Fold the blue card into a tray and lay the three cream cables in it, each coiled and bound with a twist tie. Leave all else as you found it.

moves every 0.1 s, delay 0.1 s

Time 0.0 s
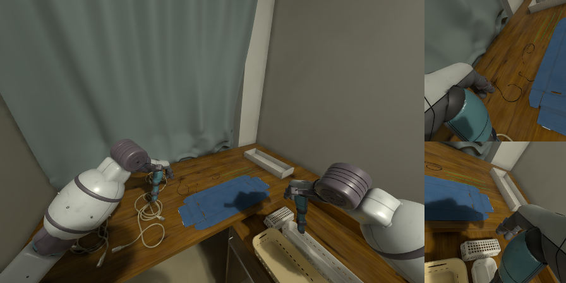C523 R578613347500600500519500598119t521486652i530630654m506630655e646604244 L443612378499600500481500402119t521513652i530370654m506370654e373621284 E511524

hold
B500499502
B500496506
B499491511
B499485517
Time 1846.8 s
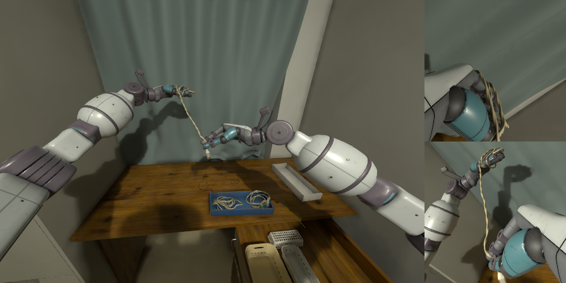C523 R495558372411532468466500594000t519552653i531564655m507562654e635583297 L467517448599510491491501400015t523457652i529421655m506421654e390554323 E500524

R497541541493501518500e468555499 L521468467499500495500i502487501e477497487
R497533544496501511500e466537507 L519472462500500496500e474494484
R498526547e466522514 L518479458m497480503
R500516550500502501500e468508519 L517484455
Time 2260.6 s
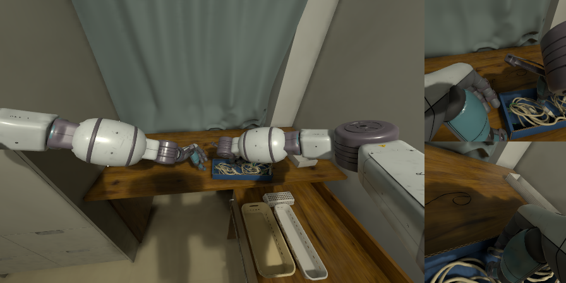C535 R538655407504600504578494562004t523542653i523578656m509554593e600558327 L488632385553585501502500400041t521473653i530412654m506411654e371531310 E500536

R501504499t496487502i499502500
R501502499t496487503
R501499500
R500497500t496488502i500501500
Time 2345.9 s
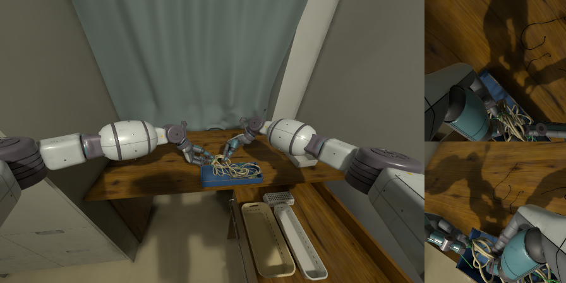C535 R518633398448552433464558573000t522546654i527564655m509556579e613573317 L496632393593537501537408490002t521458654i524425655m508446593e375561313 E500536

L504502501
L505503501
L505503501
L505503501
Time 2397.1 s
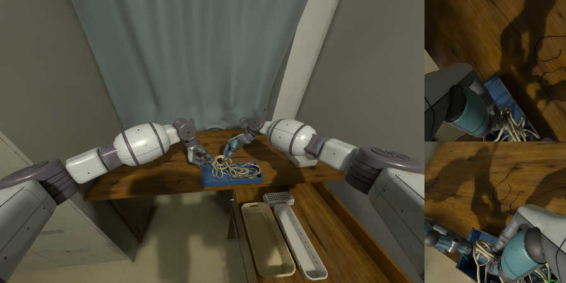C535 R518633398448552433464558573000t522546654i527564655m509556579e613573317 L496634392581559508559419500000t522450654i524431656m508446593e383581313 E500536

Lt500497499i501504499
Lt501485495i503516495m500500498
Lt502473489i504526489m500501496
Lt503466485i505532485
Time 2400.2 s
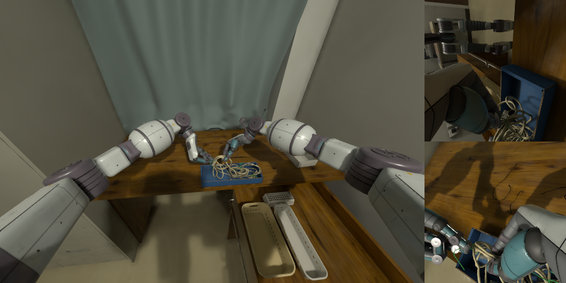C535 R518633397448552433464558573000t522546654i527564655m509556579e613573317 L496633392580559508510473596000t519448654i525435655m508444579e400587320 E500536

L500500500475482497500
L500500500475481497500
L499500500474481497500
L499500501474481496500
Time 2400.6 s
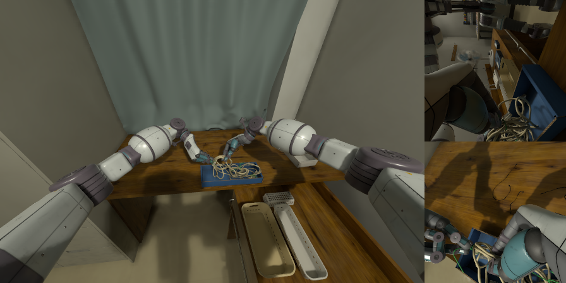C535 R518633397448552433464558573000t522546654i527564655m509556579e613573317 L496633393580559508482511598000t519448654i525435655m508444579e401592319 E500536

L499501501475482496500
L499501501475481497500
L499500501475481497500
L499500500475481497500
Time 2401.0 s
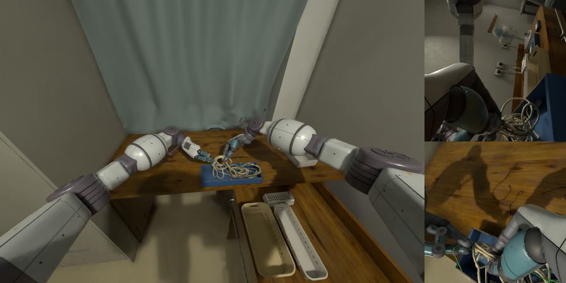C535 R518633397448552433464558573000t522546654i527564655m509556579e613573317 L496633393580559508461541582000t519448654i525435655m508444579e399598315 E500536

L499500500475481496500
L499501501475481496500
L500501500475481497500
L499500500475481497500
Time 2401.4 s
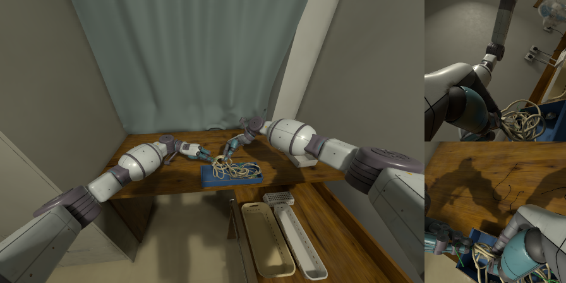C535 R518633398448552433464558573000t522546654i527564655m509556579e613573317 L496633393580559507444570544000t518448654i525435655m508444579e393605307 E500536

L499500500475481497500
L499501500475480496500
L500501500475480496500
L500501499475480497500
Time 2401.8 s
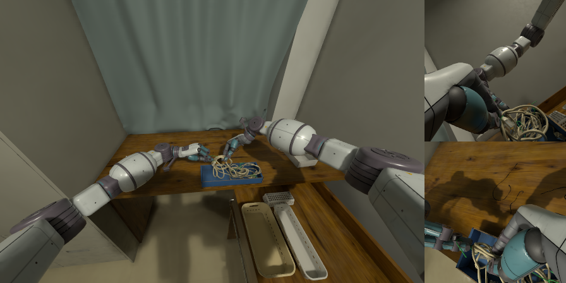C535 R518633398448552433464558573000t522546654i527564655m509556579e613573317 L496633394580559507441581498000t518448654i525435655m508444579e385609299 E500536

L499501499475481497500
L499500499475481497500
L500501499475481498500
L500500499475480498500
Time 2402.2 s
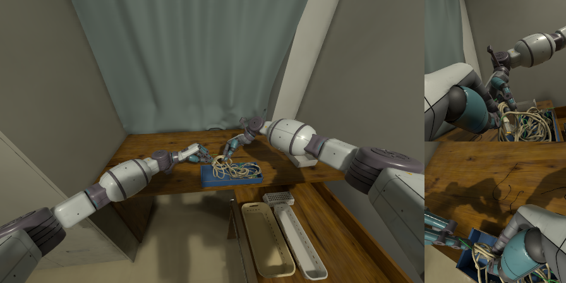C535 R518633398448552433464558573000t522546654i527564655m509556579e613573317 L496633394581559507450573454000t518447654i525435655m508444579e375608291 E500536

L500501499475480498500
L500501499475481498500
L500500499475481498500
L500500499475481498500
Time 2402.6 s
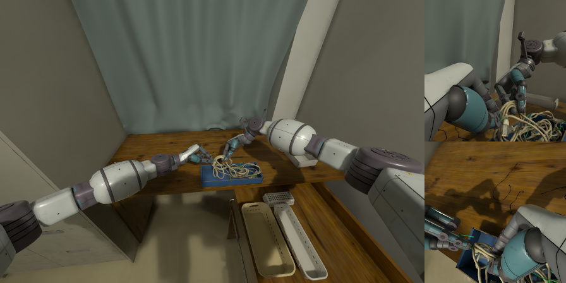C535 R518633398448552433464558573000t522546654i527564655m509556579e613573317 L496634394581558507471551419000t518448654i525435655m508444579e367598290 E500536

L500500499475481498500
L500500499475481498500
L499500499476483499500
L499501499484489500500
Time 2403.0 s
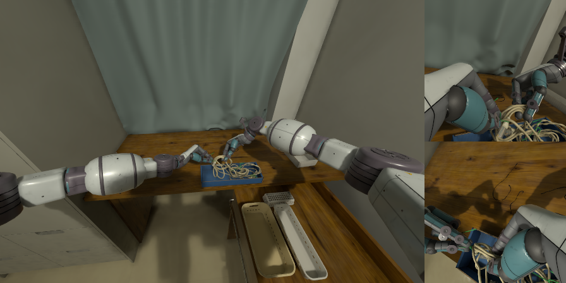C535 R518633398448552433464558573000t522546654i527564655m509556579e613573317 L496634393582557508498518402000t518447654i525435655m508444579e363577298 E500536

hold
hold
hold
hold
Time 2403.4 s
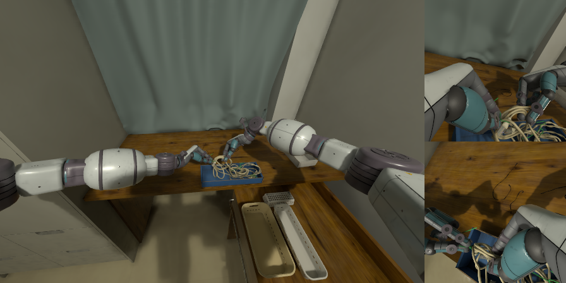C535 R518633397448552433464558573000t522546654i527564655m509556579e613573317 L495634393581558508504508400000t518447654i525435655m508444579e364568302 E500536

hold
hold
hold
L500500500490493499500
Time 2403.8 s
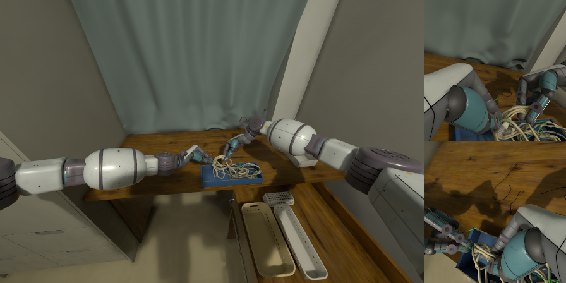C535 R518633398448552433464558573000t522546654i527564655m509556579e613573317 L495634393581558508504508400000t518447654i525435655m508444579e363568302 E500536

L500500499480485498500
L501498499475482498500
L502501498474482499500
L501500499474482499500
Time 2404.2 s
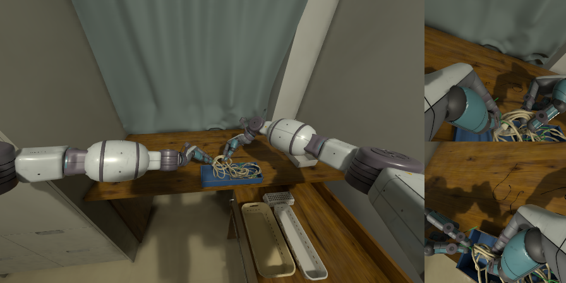C535 R518633398448552433464558573000t522546654i527564655m509556579e613573317 L495634393581558508523481405000t518447654i525435655m508444579e366559306 E500536

L501500499474482498500e518466517
L500500499474482498500
L501500499474482499500
L501500499474482499500e519477514
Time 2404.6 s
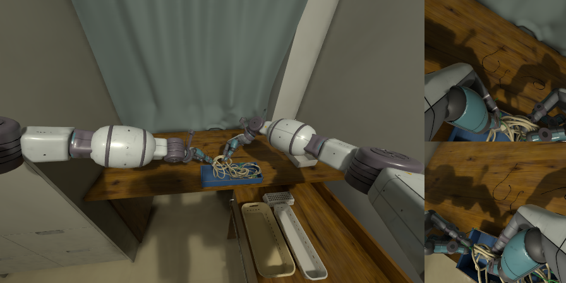C535 R518633398448552433464558573000t522546654i527564655m509556579e613573317 L495634393581558509545448427000t518447654i525436655m508444579e373546313 E500536

L501499499474482498500
L501499500474482498500
L501499500474482498500
L501499500474483498500e516497511
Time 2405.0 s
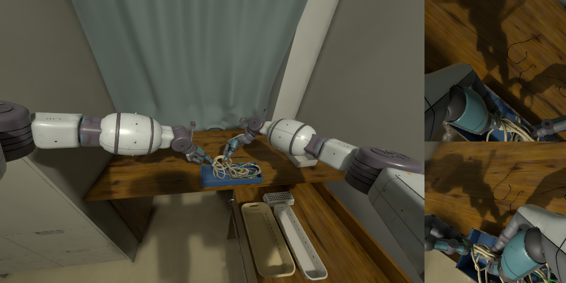C535 R518633398448552433464558573000t522546654i527564655m509556579e613573317 L495634392581558509556428459000t518447654i525436655m508444579e379540317 E500536

L502499500474483498500
L502499500474482498500
L502499500474482498500
L501500500474482497500
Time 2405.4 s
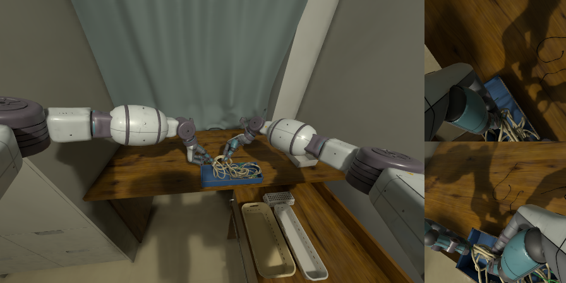C535 R518633397448552433464558573000t522546654i527564655m509556579e613573317 L496633392581559509559419503000t518447654i525436655m508444579e385540321 E500536

L501500500474482497500e514509508
L500500501475482497500
L501499501475482497500
L501500500474483497500
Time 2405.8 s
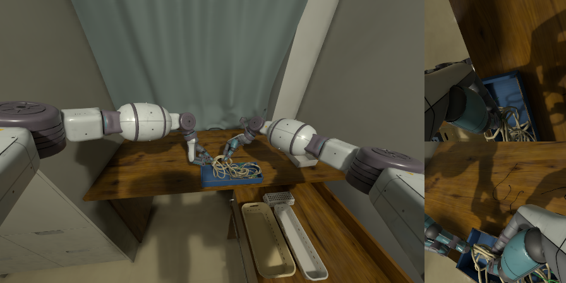C535 R518633397448552433464558573000t522546654i527564655m509556579e613573317 L496633392580559509549426547000t518447653i525436655m508444579e390544324 E500536

L501499501474483497500
L501500501475482497500e512513505
L500500500477483498500
L500500500485490498500
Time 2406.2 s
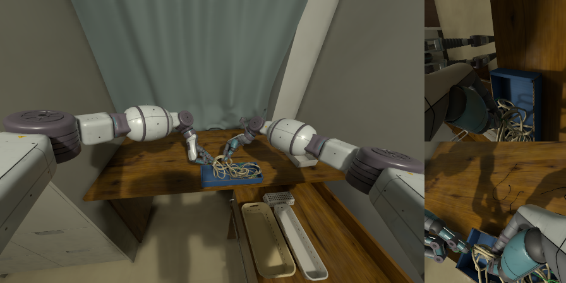C535 R518633397448552433464558573000t522546654i527564655m509556579e613573317 L496633392580559508529449581000t517447653i525436655m508444579e395550326 E500536

hold
hold
L500499500
hold
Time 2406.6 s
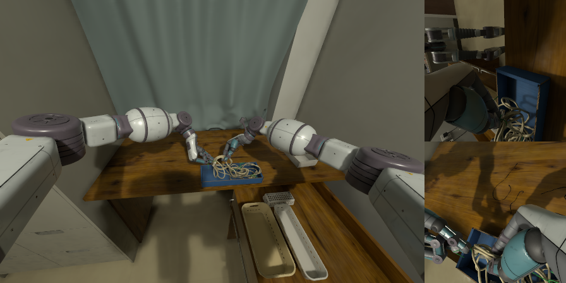C535 R518633397448552433464558573000t522546654i527564655m509556579e613573317 L496633392581559508521460589000t517447653i525435655m508444579e397552327 E500536

hold
hold
Lt507472488i505528487m500500501
Lt506489495i502511495m500501505
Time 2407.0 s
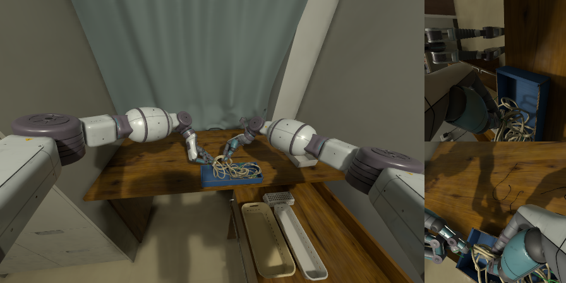C535 R518633397448552433464558573000t522546654i527564655m509556579e613573317 L496633392581559508521459589000t517447653i525435655m508444579e396552327 E500536

Lt505511499i499490499m500502510
Lt504519500i497484499m500499509
Lt505522501i497478500m500500508
Lt502518500i497483500m500500503
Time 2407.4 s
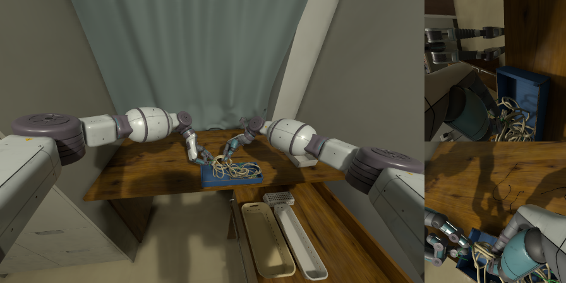C535 R518633397448552433464558573000t522546654i527564655m509556579e613573317 L496633392581558508521459589003t521459653i524426654m509445588e396552327 E500536

Lt500506500i499494501m500500502
Lt499500500m500500502
Li500502501
Lt500498500i500502500
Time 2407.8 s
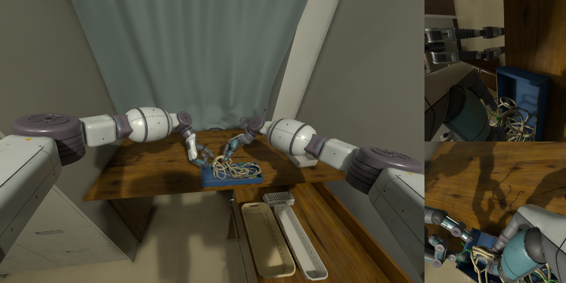C535 R518633397448552433464558573000t522546654i527564655m509556579e613573317 L496633392581558508521459589018t521469653i522415655m509445592e396552327 E500536

L501501500m500501501
hold
hold
hold
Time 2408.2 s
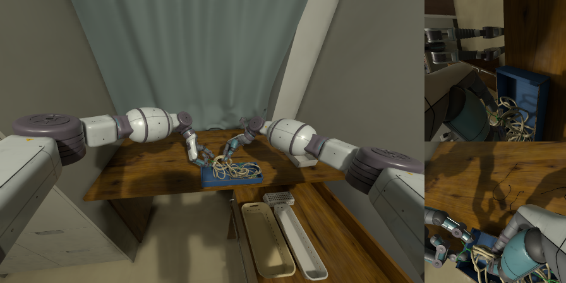C535 R518633397448552433464558573000t522546654i527564655m509556579e613573317 L496633392581559508521459589016t521468653i523416655m509446593e397553327 E500536

hold
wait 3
L499499500501500501500
L495496500503502501500
L491493499505504500500
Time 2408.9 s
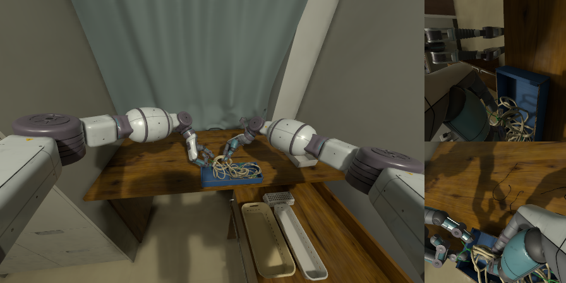C535 R518633397448552433464558573000t522546654i527564655m509556579e613573317 L496633392580559508521459589016t521468653i523416655m509446593e397552327 E500536

L489493498506504500500
L488493498506504501500
L489492499506504501500
L490492500506504501500
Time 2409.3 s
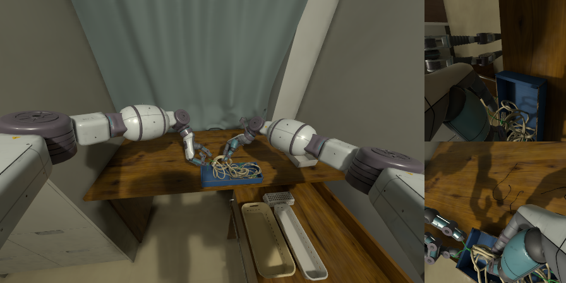C535 R518633397448552433464558573000t522546654i527564655m509556579e613573317 L492630392581559508526452584016t521468653i523417655m509446593e392549325 E500536

L490493499506505501500
L490493499508506501500
L491493499511508501500
L491494499514510501500e488487493
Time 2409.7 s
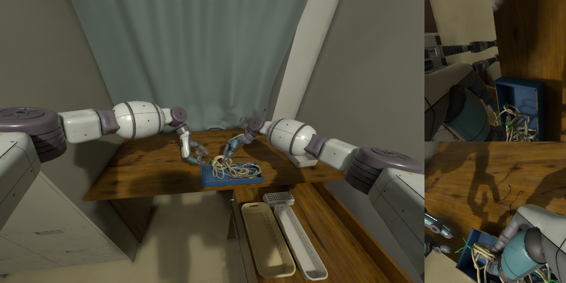C535 R518633397448552433464558573000t522546654i527564655m509556579e613573317 L488627391580559508533445577016t521468653i523417655m509446593e388546323 E500536

L493495499518513502500
L494496499522516503500
L494497499525518503500
L495498499527519503500
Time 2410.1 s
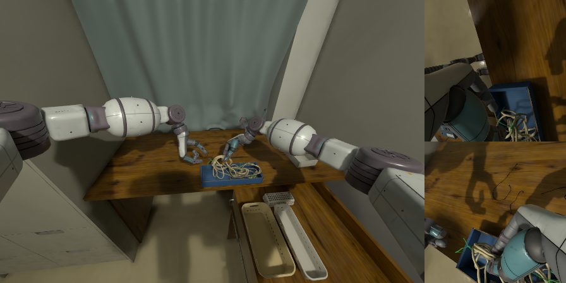C535 R518633397448552433464558573000t522546654i527564655m509556579e613573317 L485625391581559508546429553016t521468653i523417655m509446593e382541319 E500536

L496498500528520503500e482488487
L497498500528520503500
L497499499529520503500
L497499500529520503500
